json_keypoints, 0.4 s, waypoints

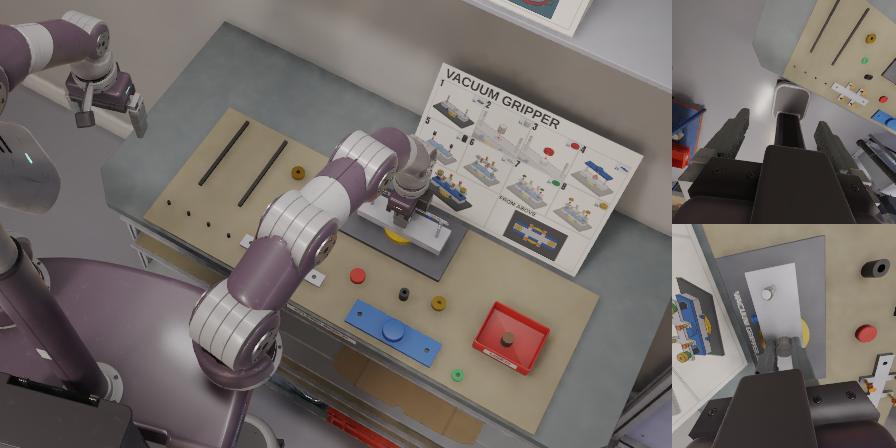R 515 -378 69, 0 -1 -100, -97 25 0, 23. L 397 142 370, 0 0 -100, 0 -100 0, 94. Base. Camera -349 -407 1627, 46 9 -88, 25 -97 3
{"right": {"points": [515.8, -377.1, 189.3, 536.1, -383.4, 69.3, 494.7, -372.5, 69.4]}, "left": {"points": [396.2, 142.5, 489.8, 396.7, 85.1, 370.0, 396.7, 199.1, 369.6]}, "base": [0.0, 0.0, 0.000]}

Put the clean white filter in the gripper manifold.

{"right": {"points": [514.9, -376.5, 189.1, 542.5, -384.6, 69.1, 486.6, -370.0, 69.2]}, "left": {"points": [395.8, 142.6, 490.0, 396.3, 85.1, 370.2, 396.4, 199.1, 369.7]}}
